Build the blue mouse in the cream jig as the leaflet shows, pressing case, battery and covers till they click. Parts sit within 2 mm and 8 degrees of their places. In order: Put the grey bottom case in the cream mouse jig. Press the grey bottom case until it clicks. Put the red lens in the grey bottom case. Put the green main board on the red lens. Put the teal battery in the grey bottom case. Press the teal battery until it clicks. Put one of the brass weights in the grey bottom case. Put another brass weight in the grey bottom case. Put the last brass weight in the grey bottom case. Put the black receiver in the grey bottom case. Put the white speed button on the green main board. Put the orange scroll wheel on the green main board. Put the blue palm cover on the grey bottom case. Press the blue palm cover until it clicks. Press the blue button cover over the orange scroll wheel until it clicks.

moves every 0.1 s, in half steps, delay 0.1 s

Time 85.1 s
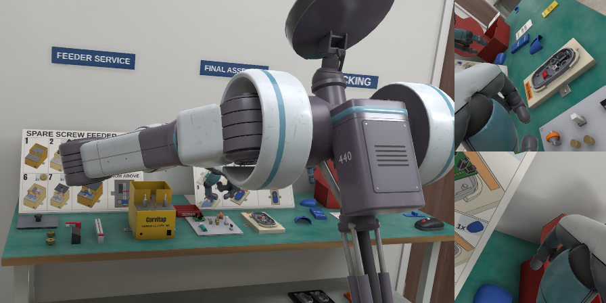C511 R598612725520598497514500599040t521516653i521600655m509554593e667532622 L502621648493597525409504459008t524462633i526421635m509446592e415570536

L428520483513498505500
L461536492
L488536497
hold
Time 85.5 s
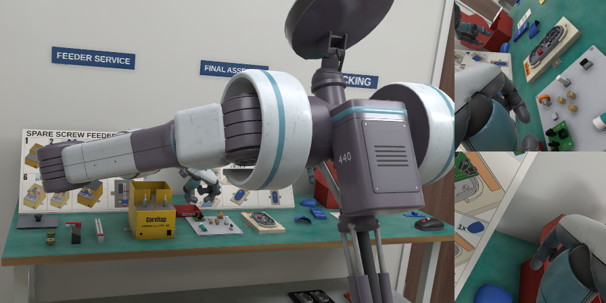C511 R598611725520598497514500599040t521516653i521600655m509554593e667532622 L487626644490594534410505458008t524462633i526421635m509446592e409572522

hold
hold
hold
L503514496
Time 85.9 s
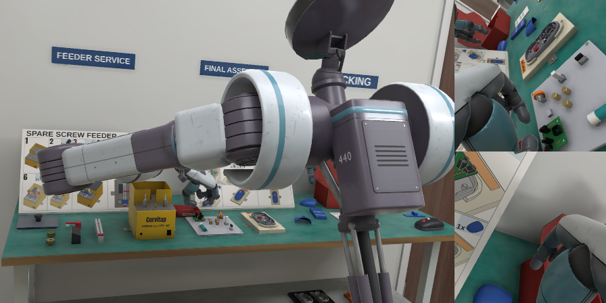C511 R598611725520598497514500599040t521516653i521600655m509554593e666532622 L487627644489594533410505457008t524462633i526421635m509446592e409572522

L505528496
L505532496
L501522497
L501518497e501502497
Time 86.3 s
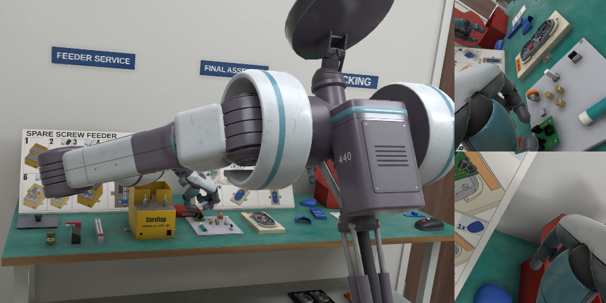C511 R598612725520598497514500599040t521516653i521600655m509554593e666532622 L487632644489594533410505457008t524462633i526421635m509446592e410575522

L499516498e499500498
L500510500
hold
hold
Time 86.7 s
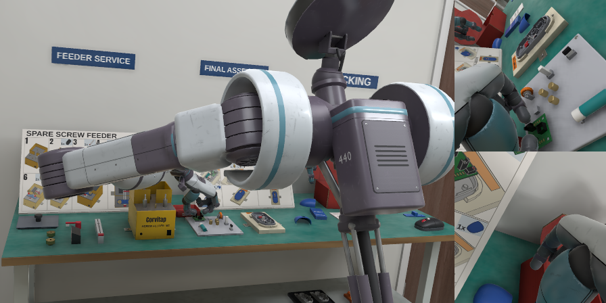C511 R598612725520598497514500599040t521516653i521600655m509554593e666532622 L487634643489594533410505457008t524462633i526421635m509446592e410575521

hold
Lt500498500i500502500
Lt500495500i500505500
hold
Lt500496500i501505500
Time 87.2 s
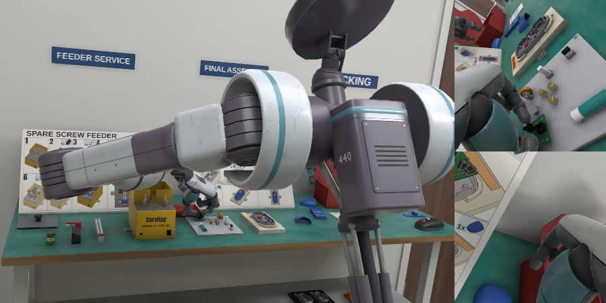C511 R598611725520598497514500599040t521516653i521600655m509554593e666532622 L487634643489594533410505457004t524460633i526424635m509446592e410575521

Lt500501499i500501499
Lt501498498i501503498m500500498
L500498500t501497497i501504497m500501496
L503478501
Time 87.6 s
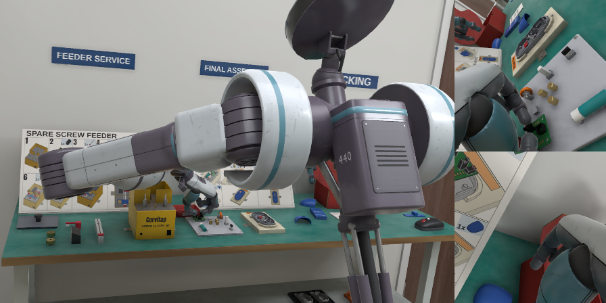C511 R598611725520598497514500599040t521516653i521600655m509554593e666532622 L487634643489594533410505457004t524460633i527425635m509446592e410575521

L512458503t500496498m500500496
L543460511i500504499m500500496
L576476517m500500496
L599490522m500500496e538510562
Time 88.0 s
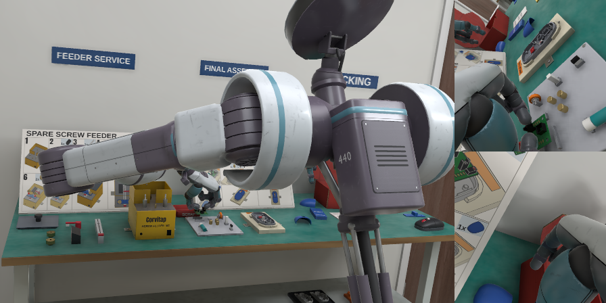C511 R598611725520598497514500599040t521516653i521600655m509554593e666532622 L493628645490594533410505457004t524460633i527425635m509446586e412574527

L604496524e541512565
L604498524m500500496e546516565
L602502521e552520564
L603496522e556518562
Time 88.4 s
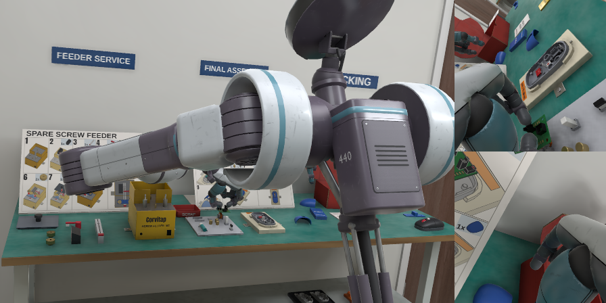C511 R598612725520598497514500599040t521516653i521600655m509554593e666532622 L514627650489594533410505457004t524460633i526425636m509446582e422577540

L602498521m500499498e557518561
L598502521e558518559
L591502519e556514553
L569504516
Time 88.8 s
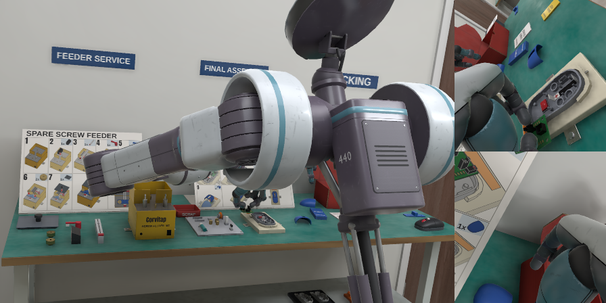C511 R598612725520598497514500599040t521516653i521600655m509554593e666532622 L534627654489594533410505457005t524460633i526425636m509445579e434580553

L544510508
L520508504
hold
hold
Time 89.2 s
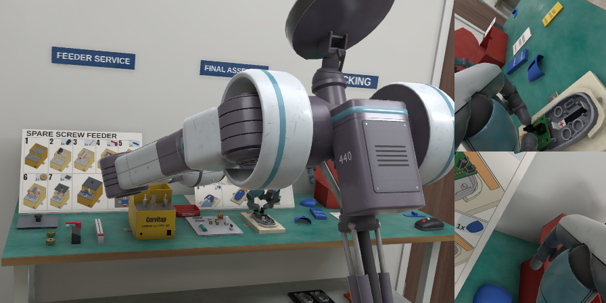C511 R598611725520598497514500599040t521516653i521600655m509554593e666532622 L542629656489594533410505457005t524460633i526425636m509445579e438582556

hold
L500504500499502498500
L500508500497504495500
L500510500
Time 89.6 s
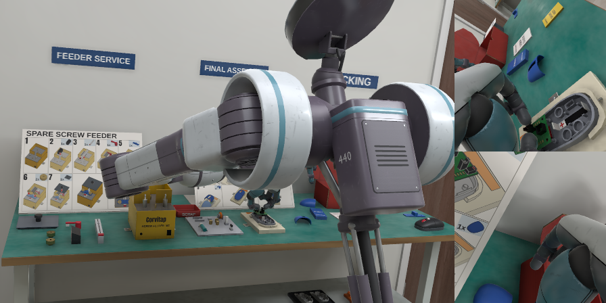C511 R598611725520598497514500599040t521516653i521600655m509554593e666532622 L542629656490594533410505458005t524460633i526425636m509445579e438582556

L500508500
L500506500
hold
hold
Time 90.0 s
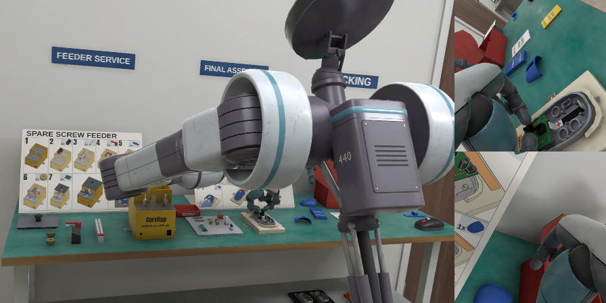C511 R598611725520598497514500599040t521516653i521600655m509554593e666532622 L542630656492594532409507459005t524460633i526425636m509445579e438583555

hold
L500504500
L500506500
L500506500
hold
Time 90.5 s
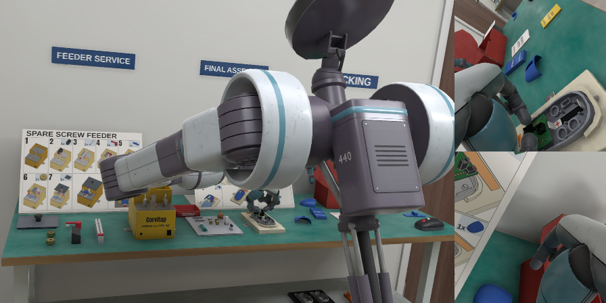C511 R598611725520598497514500599040t521516653i521600655m509554593e666532622 L542631656492594532409507459005t524460633i526425636m509445579e438583555

hold
hold
Lt501498500i501502499
L499500498t501500500i500501500
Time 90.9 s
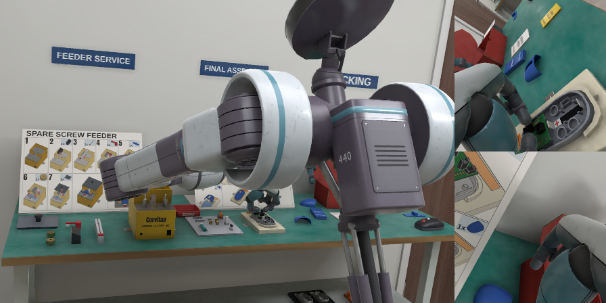C511 R598611725520598497514500599040t521516653i521600655m509554593e666532622 L542631656492594532409507459005t524460633i526425636m509445579e438584555

Lt500501500i500499500
hold
Lt500502500i500498500
Lt500501500i500498500m500501505
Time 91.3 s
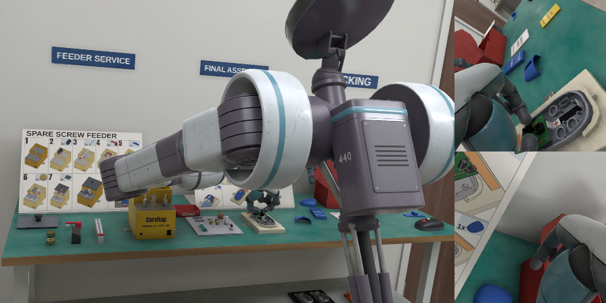C511 R598611725520598497514500599040t521516653i521600655m509554593e666532622 L542631656492594532409507459006t524461633i526424636m509445579e438584555

Lm500500507
L500498500t500499500m500499509
L496488497m500500508
L487472491m500500506
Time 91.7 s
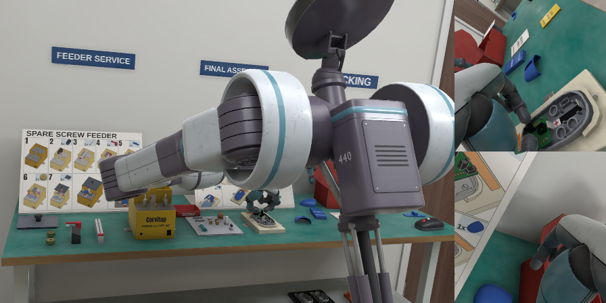C511 R598611725520598497514500599040t521516653i521600655m509554593e666532622 L542631656492594532409507459007t524461633i526422636m509445589e437583555

L462468476497500499500m500500504
L434482458494500496500m500500502
L414496443493500494500
L407502438491500495500e428482421
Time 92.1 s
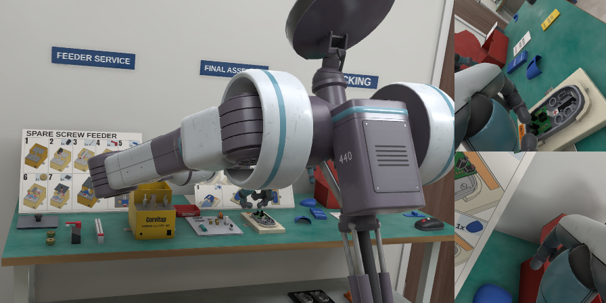C511 R598612725520598497514500599040t521516653i521600655m509554593e666532622 L531626648494595530409507458006t524461633i526422636m509446593e428581546

L405502438491500495500e430478420
L406500440491500495500e435478418
L407504438491500495500e441480415
L405500438491500495500
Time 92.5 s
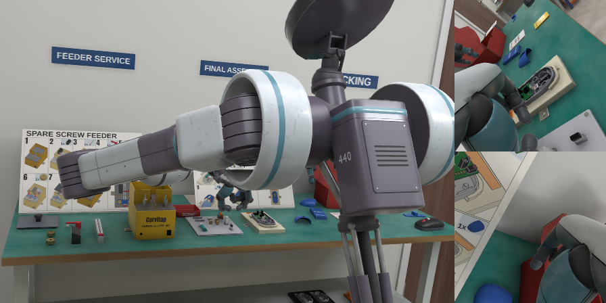C511 R598611725520598497514500599040t521516653i521600655m509554593e667532622 L512626635497597526410508458006t524461633i526422636m509446593e414576529

L407504438491500495500
L409502441491500495500
L427510452492502497500
L453522471495502498500
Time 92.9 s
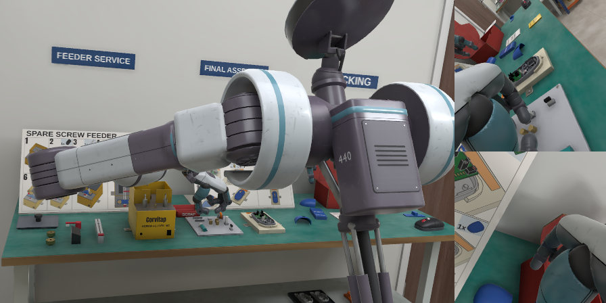C511 R598611725520598497514500599040t521516653i521600655m509554593e666532622 L494627623500598521410509458006t524461633i526422636m509446593e405573512

L480528485
L494516496497500499500
hold
hold
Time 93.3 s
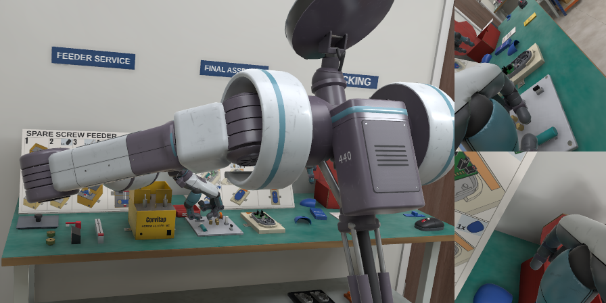C511 R598612725520598497514500599040t521516653i521600655m509554593e666532622 L492631621501598519410509458006t524461633i526422636m509446593e405573509

hold
L503514492500498500500
L507526486e498502492
L507530486
L503522492
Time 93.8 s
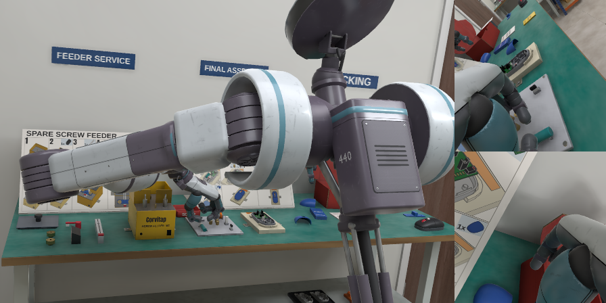C511 R598611725520598497514500599040t521516653i521600655m509554593e666532622 L493634620500598519410509457006t524461633i526422636m509446593e405574508

L500520496
L499518498
L500512500
hold
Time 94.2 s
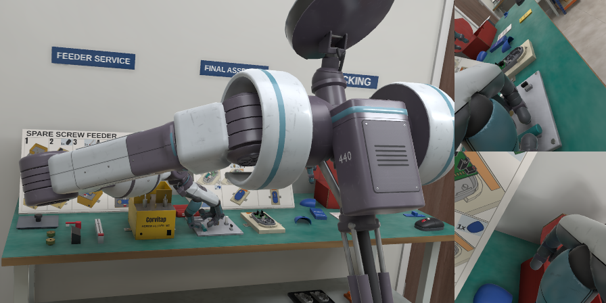C511 R598611725520598497514500599040t521516653i521600655m509554593e666532622 L493638619500598519410509458006t524461633i526422636m509446593e405575508

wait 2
Lt500497500i500504499
Lt500495500i500506499
hold
Lt500497500i501505500
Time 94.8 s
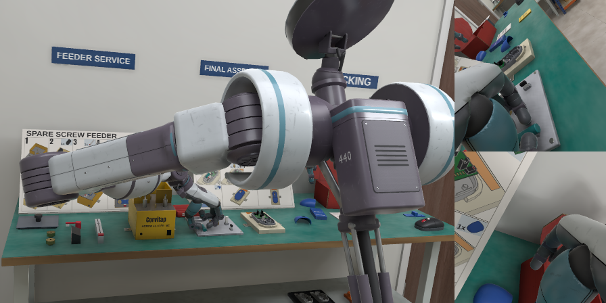C511 R598611725520598497514500599040t521516653i521600655m509554593e666532622 L493638619500598519410509458002t524459633i527425635m509446593e405575508

Lt500497500i501504500
Lt500501500i500501500
Lt500498498i500502498m500500498
Lt501496497i501505497m500501496
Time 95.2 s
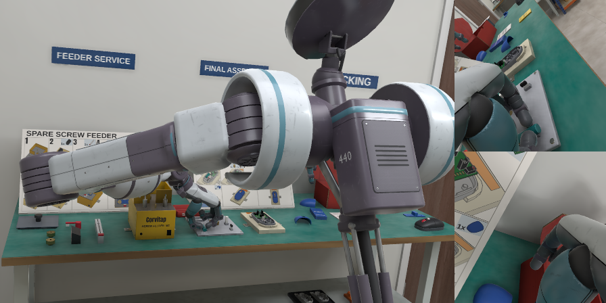C511 R598611725520598497514500599040t521516653i521600655m509554593e666532622 L493638619500598519410509458000t524457634i527428636m509446593e405575508

L500488500t501495497
L503462501t501493497i501507497m500500496
L525450511m500500496
L559460523t500496499i500504499m500500496
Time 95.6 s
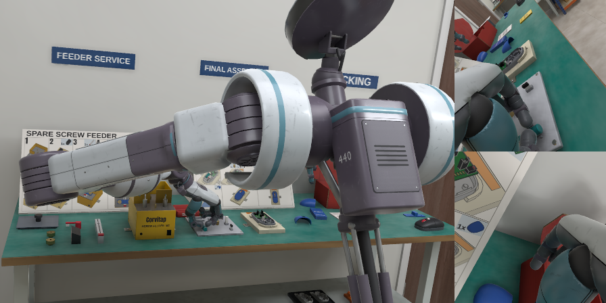C511 R598612725520598497514500599040t521516653i521600655m509554593e666532622 L493635619500598519410509458000t525454631i528432633m509447588e405574508

L589480534t500497500m500500496e531512576
L582492534t499501503i500499503m500499507e533512571
L547498520t499498502i500501502
hold
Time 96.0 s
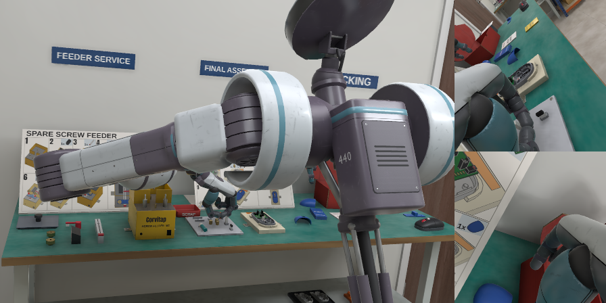C511 R598612725520598497514500599040t521516653i521600655m509554593e666532622 L509629625500598519410508458000t525452633i528434635m509446588e411576522

Lt500499499
Lt500498499i500502499m500500498
Lm500501496
Li500502499
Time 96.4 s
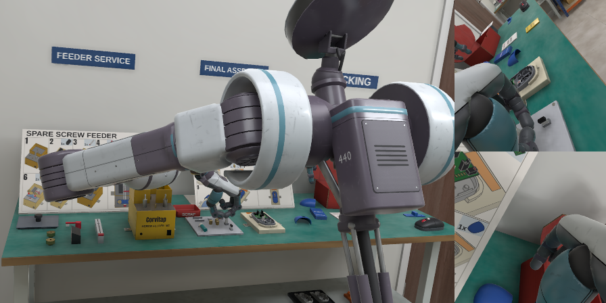C511 R597611725520598498514500599040t521516653i521600655m509554593e666532622 L509629625500598519410509457000t524451633i528434636m509445591e410576521

L496500500m500500497
L475500494t501502500i500498500m500499500
L455502488t500507500i499491500m500500503
L437504483t500510500i498488500m500501504
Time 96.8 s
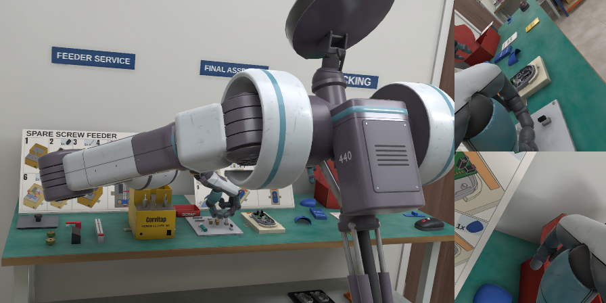C511 R598612725520598497514500599040t521516653i521600655m509554593e666532622 L506629625500598519410508457000t524452633i528433636m509445589e409575518

L432504483m500500503
L443502487i499495500m500499502
L461502492498500501500i500499500
L480502496
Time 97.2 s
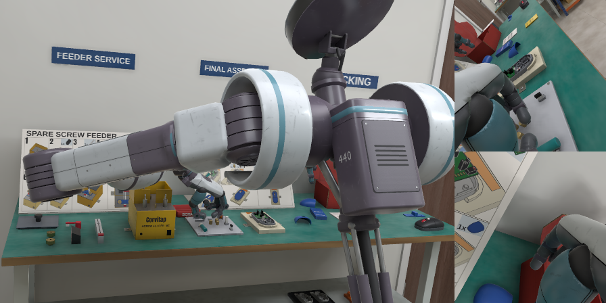C511 R598611725520598497514500599040t521516653i521600655m509554593e666532622 L494630621500598519410509457006t524461633i526422636m509446593e405573510

hold
hold
hold
L504514494500496500500
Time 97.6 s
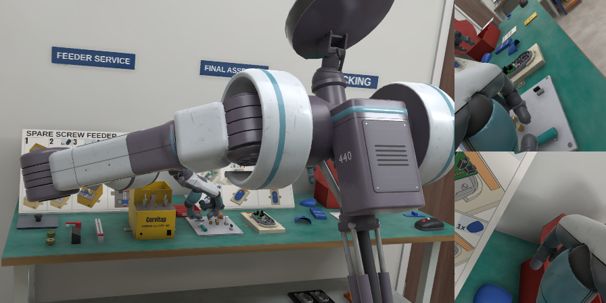C511 R598611725520598497514500599040t521516653i521600655m509554593e666532622 L492630621500598519410508457007t524461633i526422636m509445593e405573509

L507528488500494500500e498504492
L507532488
L504524494500498500500
L501522497
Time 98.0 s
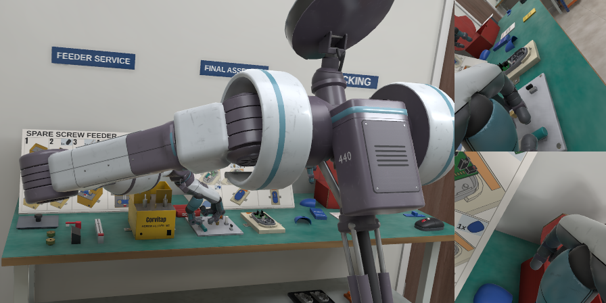C511 R598611725520598497514500599040t521516653i521600655m509554593e666532622 L493635619499598519411508455007t524461633i526422636m509445593e405574508

L499520498
L500512500
L500504500
hold
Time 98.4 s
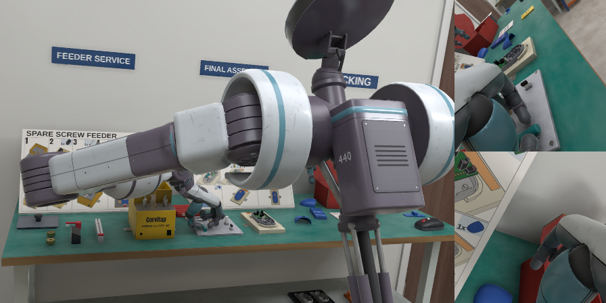C511 R598611725520598497514500599040t521516653i521600655m509554593e666532622 L493638619500598519411508455007t524461633i526422636m509445593e405576508

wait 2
L500504500
L500506500
L500510500
L500508500
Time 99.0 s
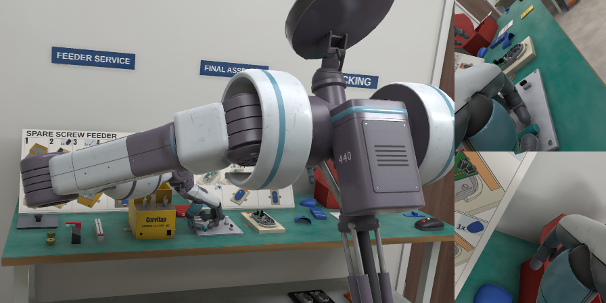C511 R598611725520598497514500599040t521516653i521600655m509554593e666532622 L493639619500598519411508455007t524461633i526422636m509445593e406576508

L500510500
L500500500
hold
hold
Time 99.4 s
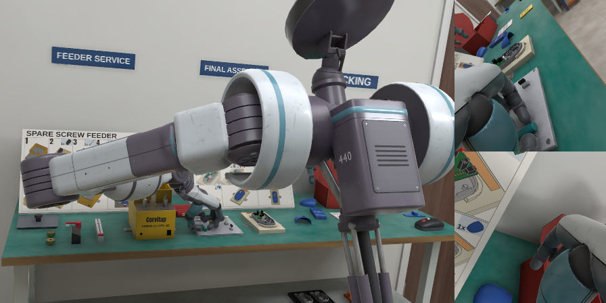C511 R598611725520598497514500599040t521516653i521600655m509554593e666532622 L493639619500598519411508455007t524461633i526422636m509445593e406576508

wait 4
L500502500
L500504500
L500508500502498499500
L500500500500500500500
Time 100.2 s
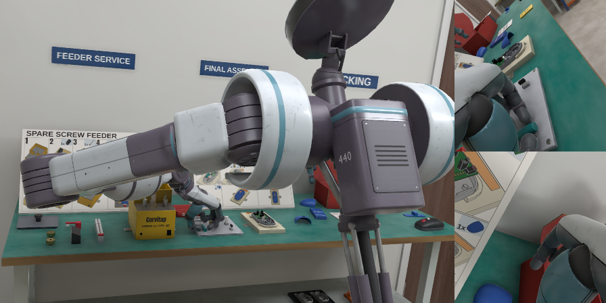C511 R598611725520598497514500599040t521516653i521600655m509554593e666532622 L493640619500598519411508455007t524461633i526422635m509445593e406576508

hold
hold
hold
hold
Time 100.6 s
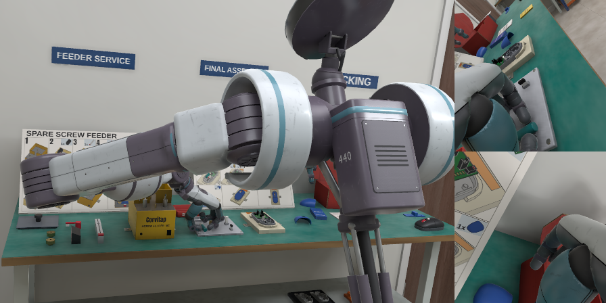C511 R598612725520598497514500599040t521516653i521600655m509554593e666532622 L493640619500598519411508455007t524461633i526422636m509445593e406576508

hold
L499494498503498501500
L499488498
L499488498
hold
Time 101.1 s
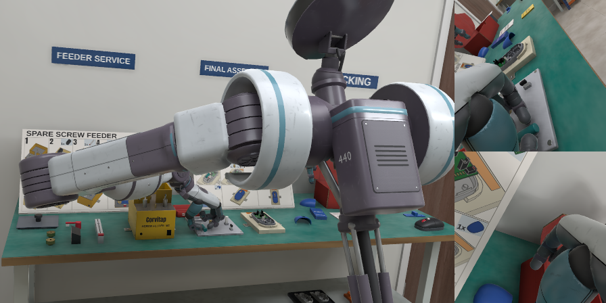C511 R598611725520598497514500599040t521516653i521600655m509554593e666532622 L493638619499598520412508454007t524461633i526422636m509445593e405576507

L500500500
hold
Lt500498500i500502500
Lt500494500i500505500
Lt500495500
Lt500496500i501505500
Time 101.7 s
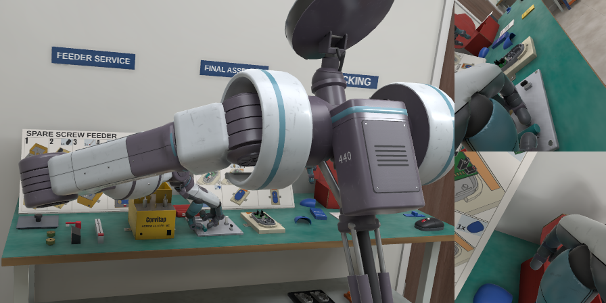C511 R598611725520598497514500599040t521516653i521600655m509554593e666532622 L493638619499598520412508454001t524457633i527426636m509445593e405576507

Lt500497500i501505500
Li501505500
Lt500500499i500502498m500500499
Lt501497497i501504496m500501496
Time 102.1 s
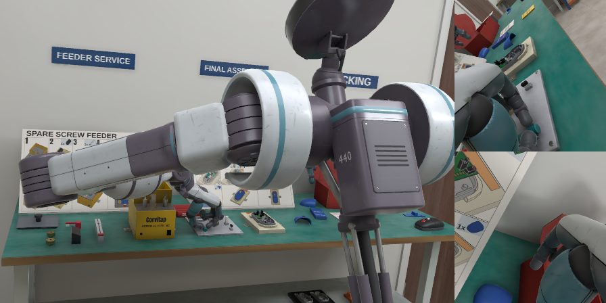C511 R598611725520598497514500599040t521516653i521600655m509554593e666532622 L493638619499598520412508454000t524457634i527429637m509445593e405576507

Lt501494496i501506495
Li501506497m500500496
Lm500500496
Lm500500496
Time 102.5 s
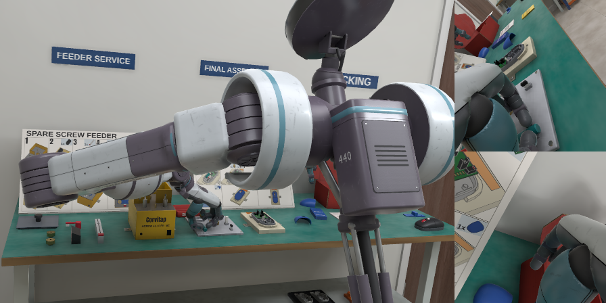C511 R598611725520598497514500599040t521516653i521600655m509554593e666532622 L493638619499598520412508454000t524457633i527429635m509446588e405576507

Lt501493497m500500496
L500496500m500500496
L503478501
L511458504m500500496
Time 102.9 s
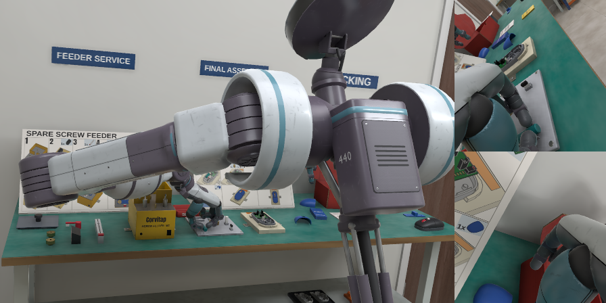C511 R598611725520598497514500599040t521516653i521600655m509554593e666532622 L493636619499598520412508454000t525453632i528432633m509446583e405575507

L541458516i501504499
L573474530t500498500i501503500m500499497
L592492536500502500500t499503503i499498503m500500512e536518578
L563498526t499499502i499501502
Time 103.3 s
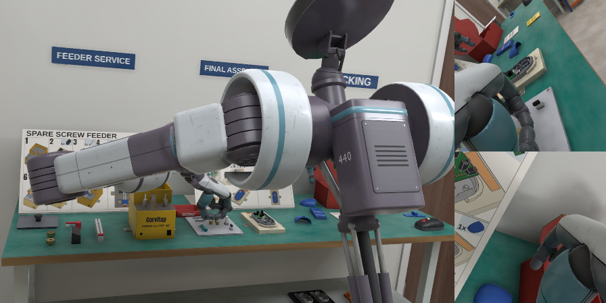C511 R598611725520598497514500599040t521516653i521600655m509554593e666532622 L506630624499598520411508454000t525452632i528434634m509446582e409577518

L525498511t499497502
Lt499500500i500500501
L498500496t500498499i500502499m499500500
Li501503499m500500497
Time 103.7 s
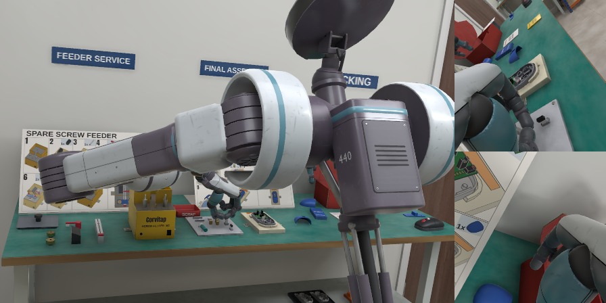C511 R598611725520598497514500599040t521516653i521600655m509554593e666532622 L508630625499598520411508455000t524452633i528434636m509446592e410577520

Lt501496498i501505498m500500496
Lt501497499i501503499
L486500498t501499499i500500499
L464500493t500504500i499494500m500500502
